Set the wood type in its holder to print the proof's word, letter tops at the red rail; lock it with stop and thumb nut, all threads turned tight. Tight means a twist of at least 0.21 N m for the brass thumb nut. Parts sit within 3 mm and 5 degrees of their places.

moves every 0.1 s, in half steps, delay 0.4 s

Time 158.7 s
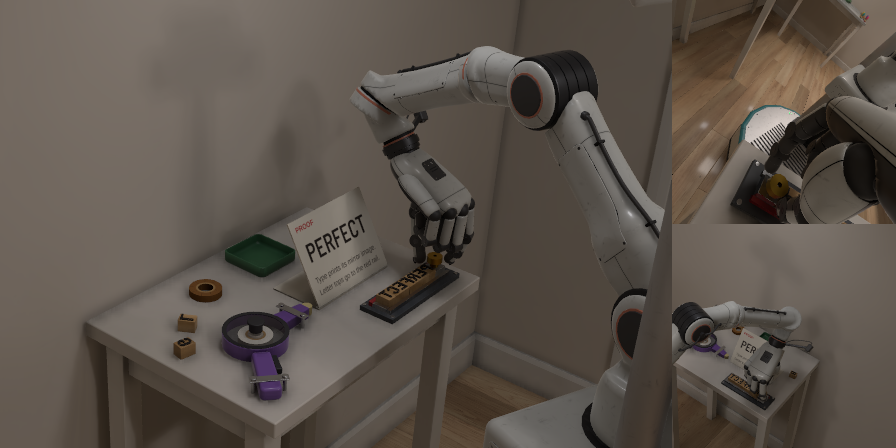C528 R560734679500600500579500439003t502548676i541582677m510564599r486559588l469557580e586633616

Rt514509498i493490495
Rt514510497i492490495
Rt515512496i493489494
Rt515513495i494488494
Rt514515495i495487495
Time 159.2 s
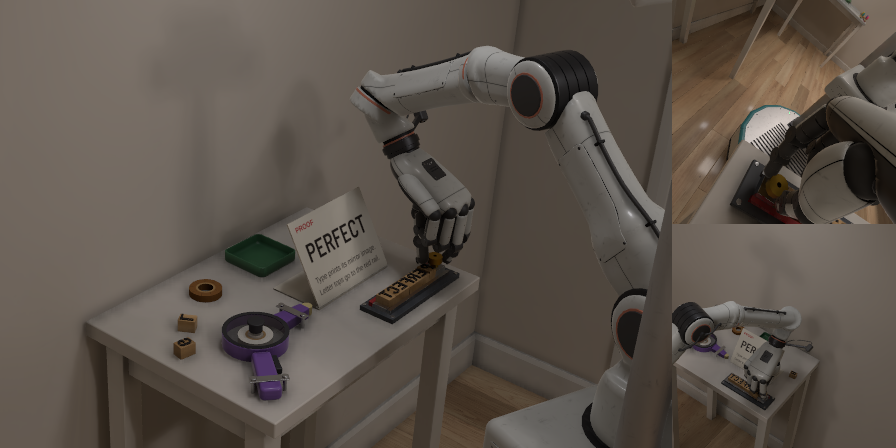C528 R560734679500600500579500439002t508549677i536581678m510564599r486559588l469557580e586633616

Rt512516495i495486495
Rt510517495
Rt503499500i497502500
Rt501496499i499505500
Rt499496499i500505500
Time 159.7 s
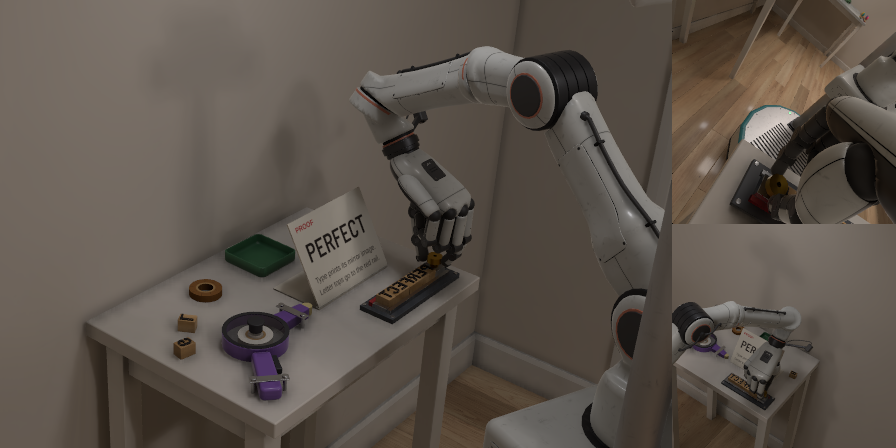C528 R560734679500600500579500439009t518544677i527585678m510564599r486559588l469557580e586633616

Rt494498500i506502500
R501500498t487503500i513498500
Rt483508500i516493500
Rt487510500i512491500
Rt497510500i504490499
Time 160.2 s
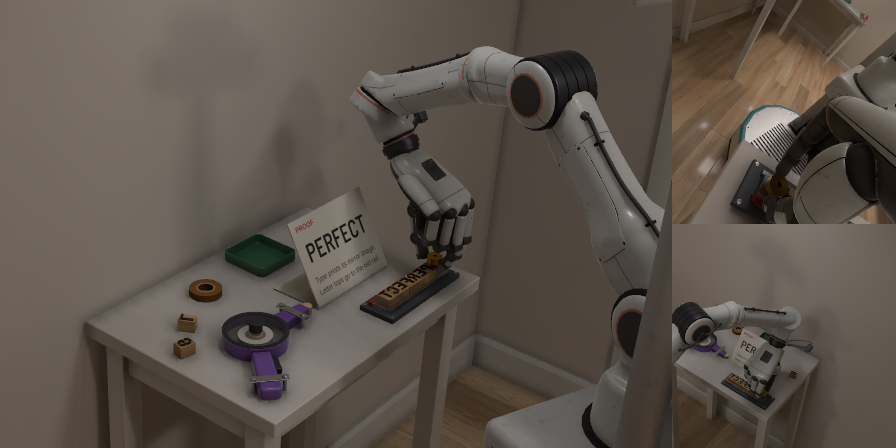C528 R560734679500600500579500439016t521540676i523590678m510564599r486559588l469557580e586633616

Rt507513499i496487497
Rt512515498i492485495
Rt513510499i493489496
Rt513509499i494490496
Rt514509498i494490496
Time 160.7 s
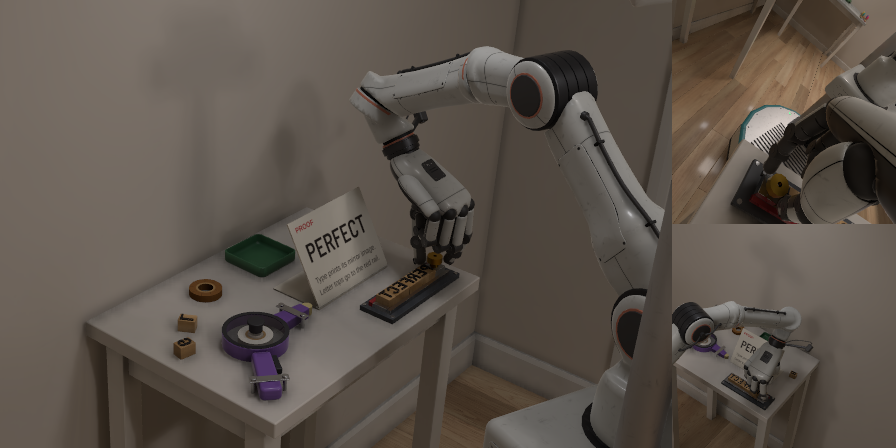C528 R560734679500600500579500439001t503549677i540580677m510564599r486559588l469557580e586633616

Rt514510497i494489495
Rt514511496i493489494
Rt514513495i492488494
Rt514514495i493487494
Rt513515495i495486495
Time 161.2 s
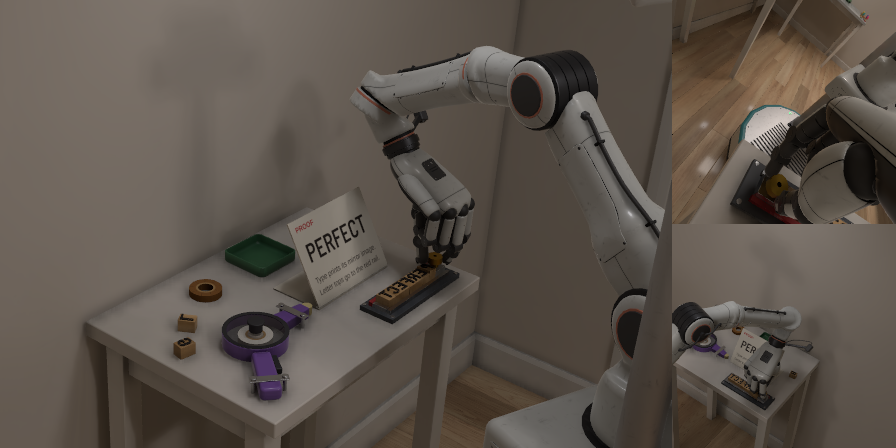C528 R560734679500600500579500439003t509548677i536581678m510564599r486559588l469557580e586633616

Rt511517495i497485495
Rt503500500i496501500
Rt501497500i498504500
Rt500496500i500505500
Rt496497499i504503499
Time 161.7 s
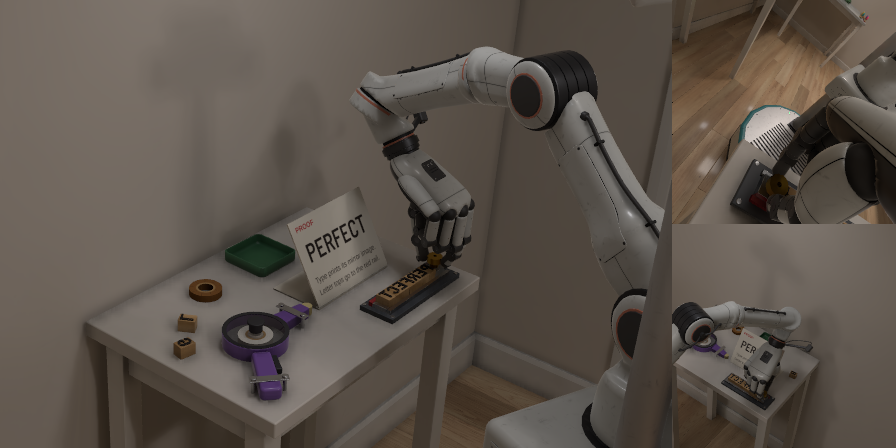C528 R560734679500600500579500439010t519543677i525585678m510564599r486559588l469557580e586633616

Rt489501500i510500500
Rt483506500i515494500
Rt485509500i515491500
Rt493510499i508491499
Rt503512499i499489498
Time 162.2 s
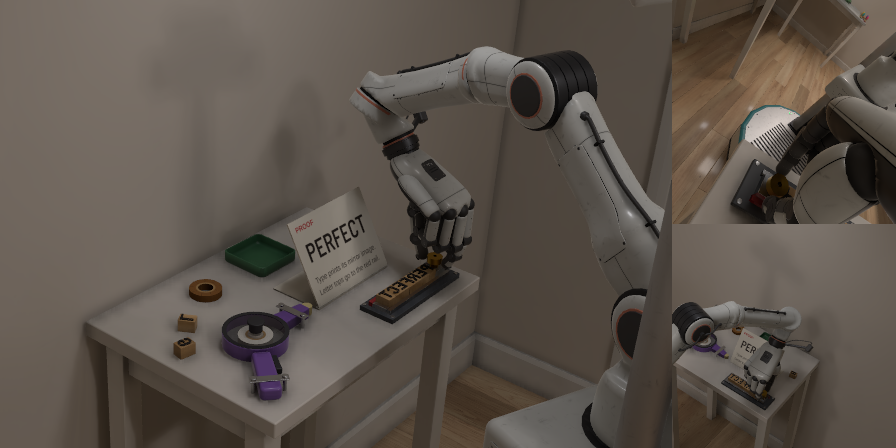C528 R560734679500600500579500439017t519539676i525590677m510564599r486559588l469557580e586633616

Rt511515498i493486496
Rt512514498i492486496
Rt513509499i494490496
Rt514508499i494490496
Rt514509498i493490495
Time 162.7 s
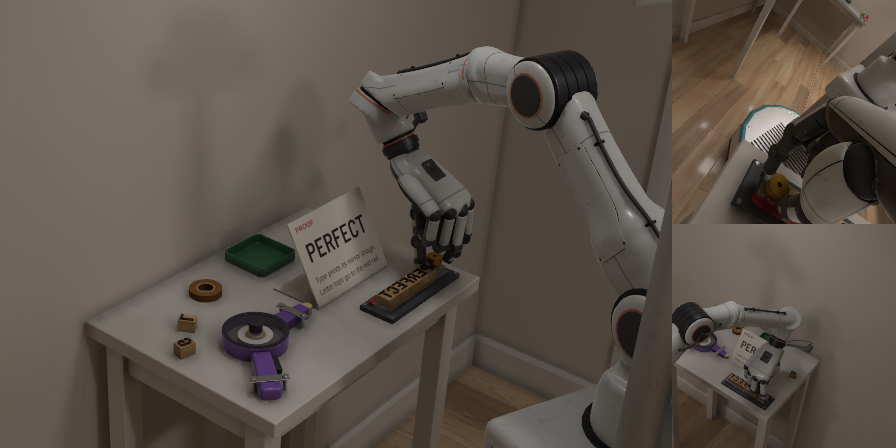C528 R560734679500600500579500439000t504551676i540579677m510564599r486559588l469557580e586633616

Rt514510497i492489495
Rt515511496i493489495
Rt515513495i494487494
Rt514515495i495487494
Rt512516495i495486495
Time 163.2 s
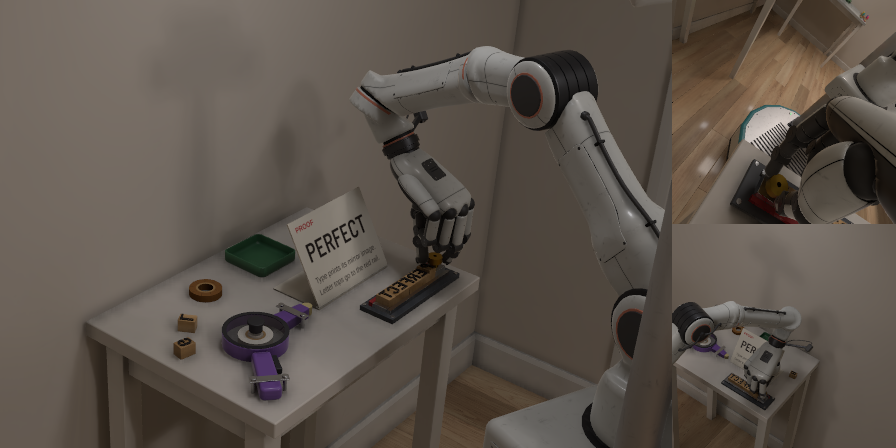C528 R560734679500600500579500439003t509548677i535582678m510564599r486559588l469557580e586633616

Rt510517495
Rt502498499i497503500
Rt501496500i500505500
Rt498496500i502504500
Rt492499500i508501500
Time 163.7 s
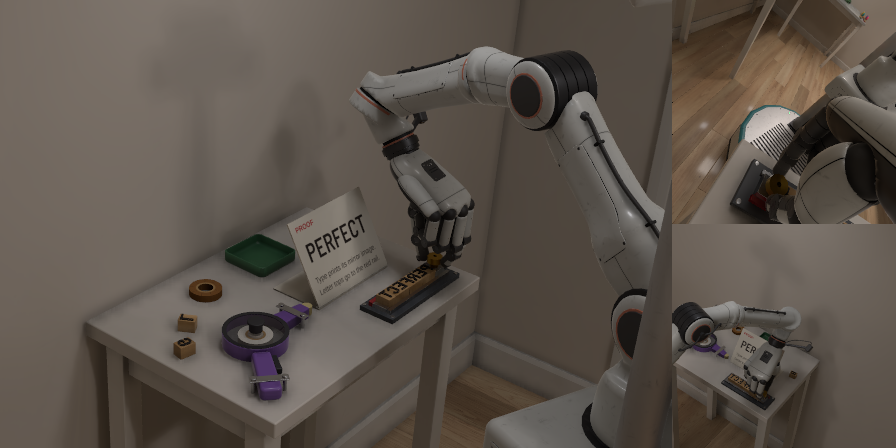C528 R560734679500600500579500439010t520543677i524586678m510564599r486559588l469557580e586633616

Rt485504500i514496500
Rt483508500i516492500
Rt488510500i510491500
Rt499511499i502490498
Rt508514498i494487496
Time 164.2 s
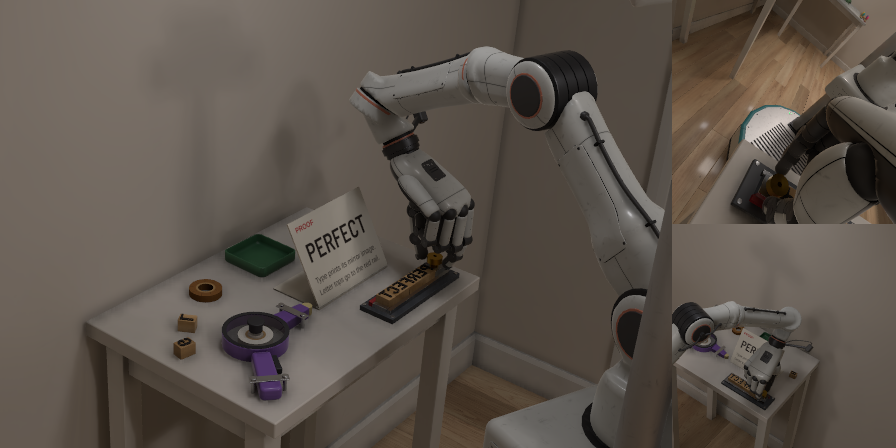C528 R560734679500600500579500439016t516539676i528590678m510564599r486559588l469557580e586633616

Rt513515497i492485495
Rt513509500i493489497
Rt513508499i494490496
Rt514509498i494490495
Rt514510497i493490495
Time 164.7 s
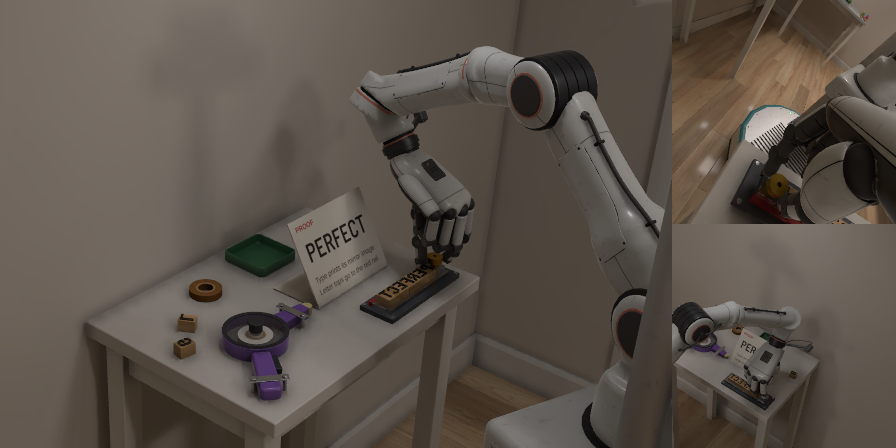C528 R560734679500600500579500439000t505552676i539579677m510564599r486559588l469557580e586633616

Rt515511497i493489495
Rt515512496i493488495
Rt515514495i494487494
Rt514516495i495486495
Ri497485495
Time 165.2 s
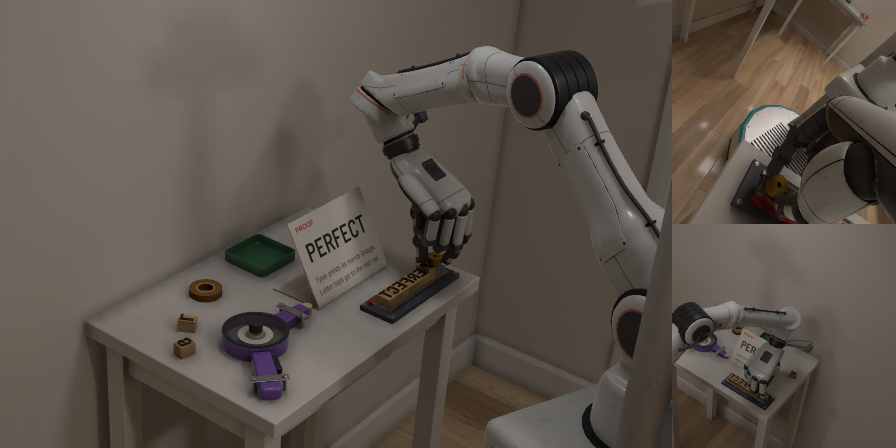C528 R560734679500600500579500439004t509547676i533583678m510564599r486559588l469557580e586633616

Rt503499500i497501500
Rt501496499i499504499
Rt499496499i500504499
Rt495498500i506502500
Rt488502500i512499500
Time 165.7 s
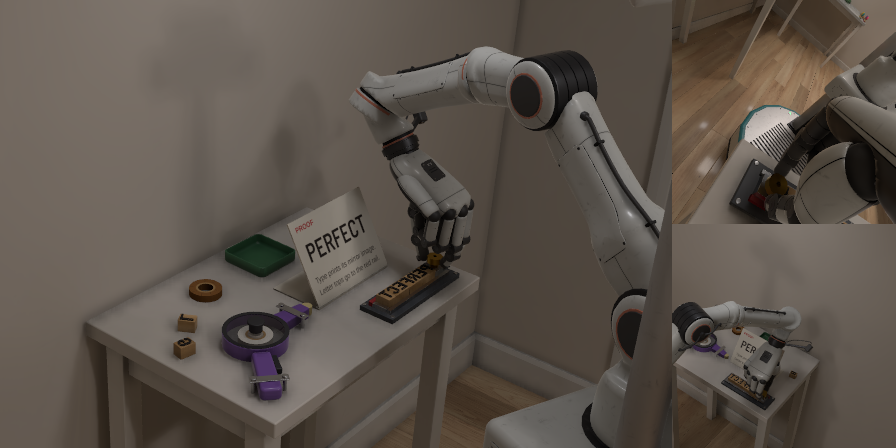C528 R560734678500600500579500439010t522543677i523586678m510564599r486559588l469557580e586633616

Rt483507500i516494500
Rt485509500i513491500
Rt494510500i505491500
Rt505512499i497488498
Rt512515498i493485496
